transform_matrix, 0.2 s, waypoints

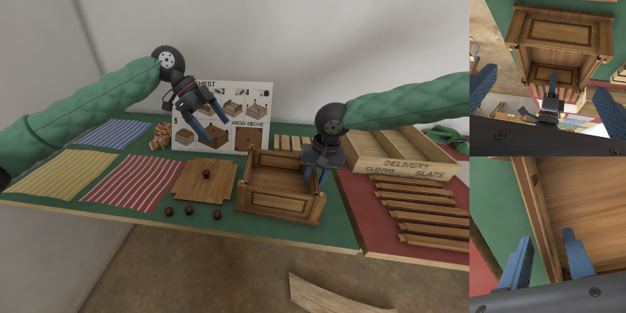R 561 -315 71, -1 0 -100, 34 94 0, 34. L 659 -25 224, -30 -55 -78, 88 -48 0, 110. Camera 148 -13 503, 79 -10 -60, -13 -99 0
right matrix: -0.941 0.337 -0.006 0.561 0.337 0.941 0.003 -0.315 0.006 0.001 -1.000 0.071; gripper: 0.034
left matrix: 0.373 0.877 -0.304 0.659 0.684 -0.481 -0.548 -0.025 -0.627 -0.003 -0.779 0.224; gripper: 0.110

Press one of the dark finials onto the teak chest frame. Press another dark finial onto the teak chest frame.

right matrix: -0.941 0.337 -0.006 0.561 0.337 0.941 0.003 -0.315 0.006 0.001 -1.000 0.074
left matrix: 0.359 0.889 -0.283 0.655 0.708 -0.457 -0.538 -0.018 -0.608 -0.008 -0.794 0.220; gripper: 0.104
